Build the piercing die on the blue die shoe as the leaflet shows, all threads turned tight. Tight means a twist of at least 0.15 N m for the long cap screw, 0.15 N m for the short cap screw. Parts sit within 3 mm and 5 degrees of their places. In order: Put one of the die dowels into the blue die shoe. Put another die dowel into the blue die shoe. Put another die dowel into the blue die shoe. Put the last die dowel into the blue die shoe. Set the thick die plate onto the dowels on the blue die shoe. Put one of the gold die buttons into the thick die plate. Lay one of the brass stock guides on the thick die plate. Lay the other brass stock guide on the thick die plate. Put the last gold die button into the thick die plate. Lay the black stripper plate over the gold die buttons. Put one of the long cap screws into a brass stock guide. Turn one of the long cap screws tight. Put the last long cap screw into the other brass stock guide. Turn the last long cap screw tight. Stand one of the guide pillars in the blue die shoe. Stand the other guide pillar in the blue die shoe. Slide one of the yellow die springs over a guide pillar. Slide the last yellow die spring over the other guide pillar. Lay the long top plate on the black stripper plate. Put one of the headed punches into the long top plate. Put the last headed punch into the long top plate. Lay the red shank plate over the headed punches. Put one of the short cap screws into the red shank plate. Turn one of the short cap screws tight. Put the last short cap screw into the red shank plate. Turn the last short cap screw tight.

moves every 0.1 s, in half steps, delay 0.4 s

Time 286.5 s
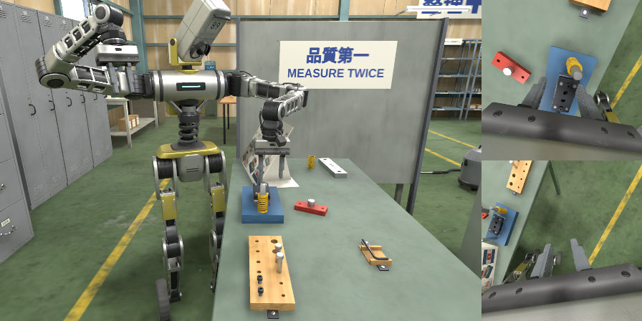C516 R415519481517596476419500441033e347505513 L529589497500600499400500502054e559528565

L581494571
L576496574
L572498579
L569500582
L564500585
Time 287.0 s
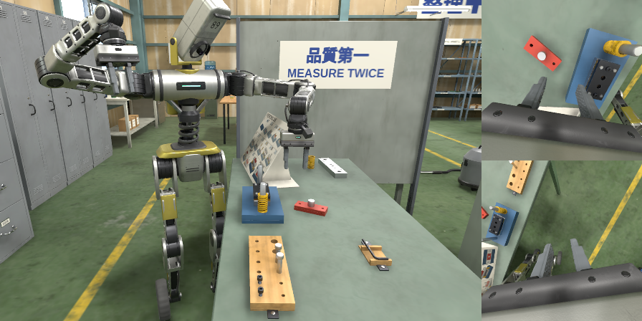C516 R415519481517596476419500441033e347505513 L552586514500600499400500502054e569526587

L560500587
L556500592
L550500594
L544500598
L538500600
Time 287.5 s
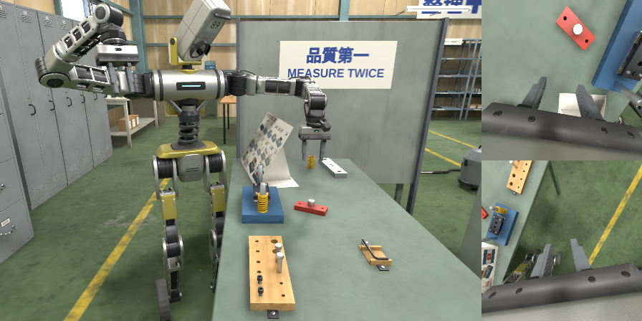C516 R415519481518596476419500441033e347505513 L572586537500600499400500502054e572523611

L533500600
L530504603e467484580
L524510604e462488576
L519516605e459488568
L513526602e457484562
